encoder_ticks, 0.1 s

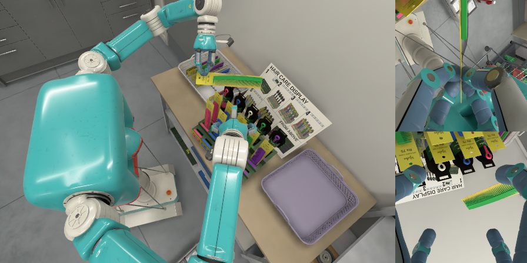R joints 107 70 -78 111 110 -46 -6, 476 -92 453, 40 64 -66, 11 68 72, 88, tips 0 -51 123, 50 0 123, 0 51 123, -51 0 123. L joints 84 56 -41 88 -57 96 9, 438 147 451, -15 -57 -81, 63 -68 37, 0, tips 0 6 122, 6 0 123, 0 -6 122, -6 0 123. Torso joints 509. Base. Camera 276 -353 981, 14 44 -89, 97 -23 4
3262,2839,1166,3310,3297,1526,1979,88,0,-51,123,50,0,123,0,51,123,-51,0,123,3006,2680,1579,3054,1405,3139,2155,0,0,6,122,6,0,123,0,-6,122,-6,0,123,509,0,0,2048

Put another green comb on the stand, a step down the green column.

3299,2763,1158,3202,3405,1475,2172,89,0,-51,123,51,0,123,0,51,123,-51,0,123,2991,2636,1595,3108,1408,3057,2175,0,0,-15,108,-24,0,98,0,21,100,23,0,99,509,0,0,2048
